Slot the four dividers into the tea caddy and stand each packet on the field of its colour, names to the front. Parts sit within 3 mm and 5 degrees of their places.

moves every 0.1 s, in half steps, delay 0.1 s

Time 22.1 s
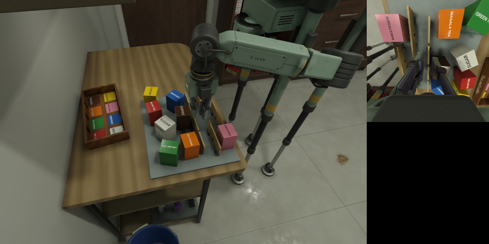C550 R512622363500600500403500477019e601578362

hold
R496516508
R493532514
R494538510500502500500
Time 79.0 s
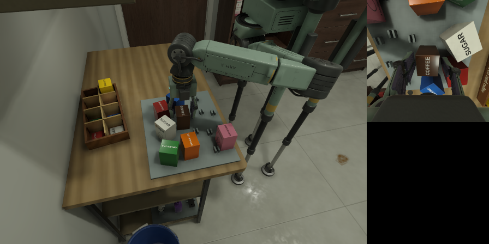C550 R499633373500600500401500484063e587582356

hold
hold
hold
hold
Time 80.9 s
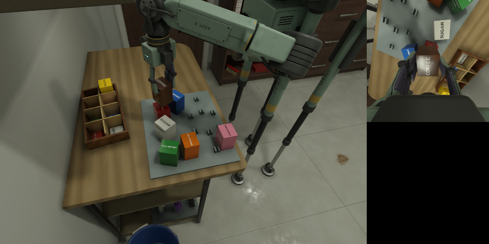C550 R480606380501600500429500430049e565566359

R425502529500426502500e427488515
R427500529498426502500e425496515
R427502529500426502500e423504515
R425504529500426500500e423508517
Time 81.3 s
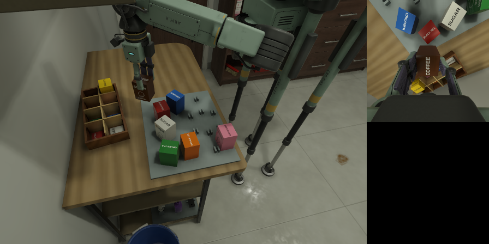C550 R462606387501600500484500401049e544564363

R425502529500426500500e427498525
R427502529500426502500e433492531
R427500529498426502500e431508529
R429502529498428502500e433510531
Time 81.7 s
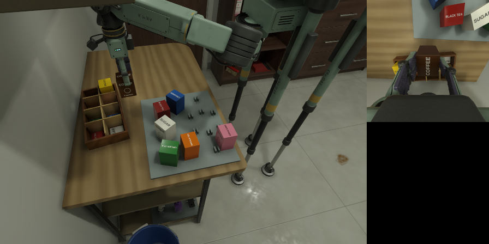C550 R447606393501600501533500406049e532564367

R427504529500428502500
R427500529500426502500
R427500529500426500500
R427502529500426502500
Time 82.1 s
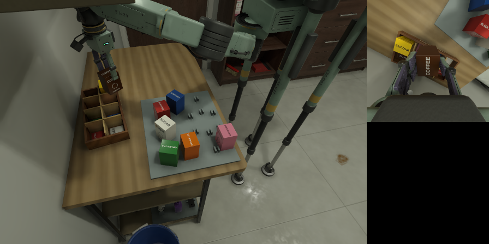C550 R429607400501600501583500444049e512564379

R427502527498428502500
R425500529498426502500
R425502529500426502500
R431506525500432502500
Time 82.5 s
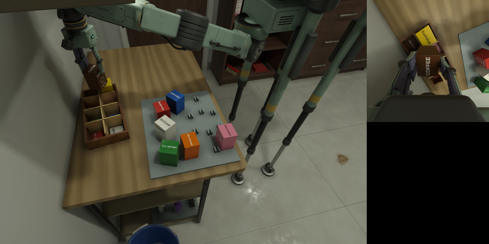C550 R413607406501600500600499495049e498566394

R441508521498442502500
R457512516498456502500
R476516509500474502500
R492516502
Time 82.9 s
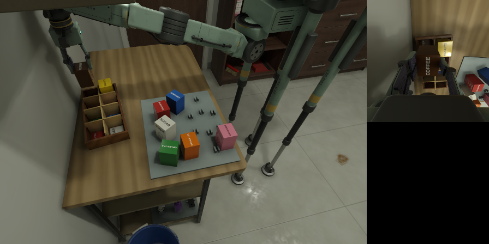C550 R402609411500600500594500534049e489570406

R498510498
R500504498
hold
hold
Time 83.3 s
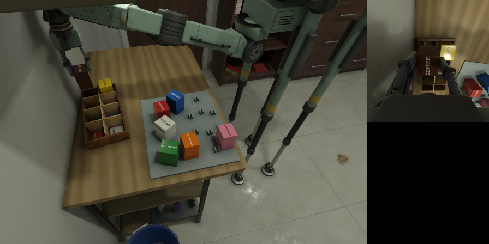C550 R401611410500600500593500536049e489570405

hold
R500518500
R500538500
R498550498
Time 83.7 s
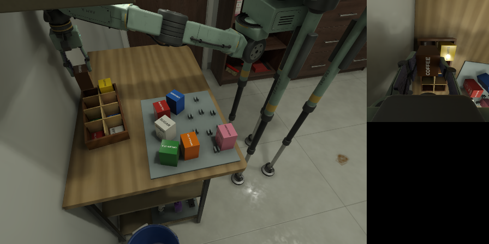C550 R401613411499600500593500536049e489571404

R500554498
R500556500
R500554500
R500546500
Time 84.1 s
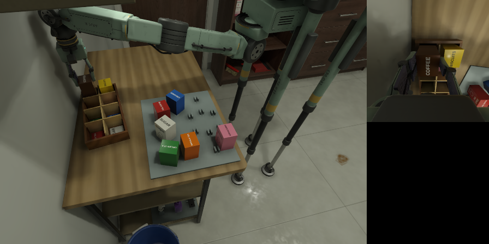C550 R401626410500600500593500536049e490576398

R500536500
R500520500
R500506500
hold
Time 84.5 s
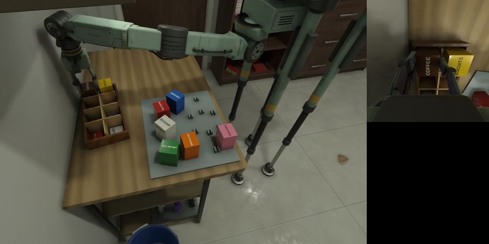C550 R401633410500600500593500536049e490578397

hold
R500500500500500498505
hold
R500500500
hold
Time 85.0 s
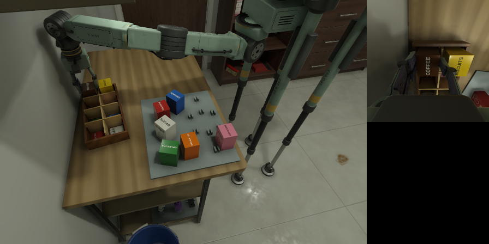C550 R401633410500600500593500536054e490578398

R500488500
R500468500
R514452495
R541448484
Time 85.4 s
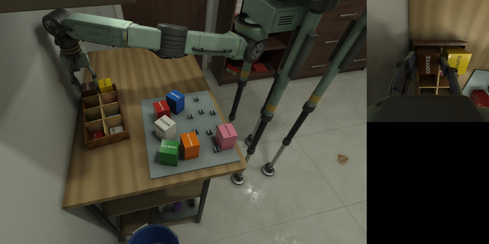C550 R401628410500600500593500536054e491575398

R567462473500498500509
R588480466500498500500e578474415
R596496462500498500500e586492410
R598500462e586496420
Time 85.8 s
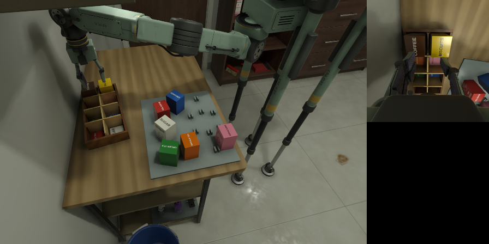C550 R414621405500600500593501537061e502570386

R600502463e583510426
R602502461502498498500e587512432
R600502459e591504444
R600502461e594498454
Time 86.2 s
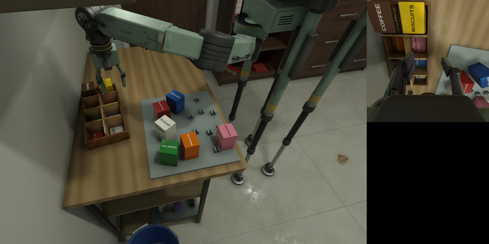C550 R436621397499600500593501538063e522570369

R598502462500498498500e594498462
R602502461
R602502461
R600502463502498496500
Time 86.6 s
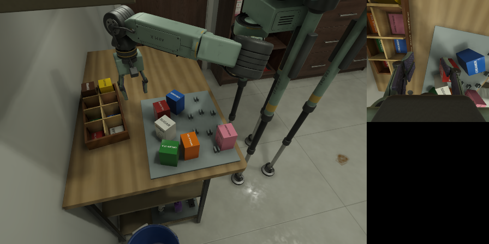C550 R461622387499600499592501539063e550570359

R588506468
R567510473
R543516482
R518518493
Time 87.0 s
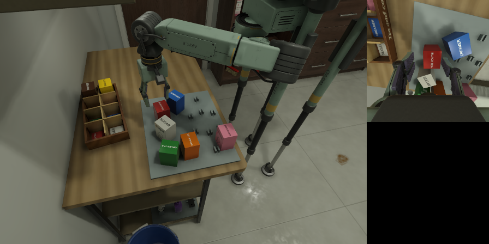C550 R478623381500600500592500540063e565571357

R504514498
R500506500
hold
hold
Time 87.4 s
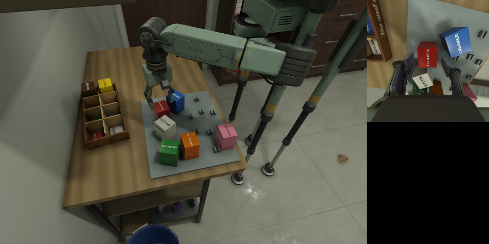C550 R479626380500600500592500539063e566572357

R500516500
R502528500
R502532500
R500528500
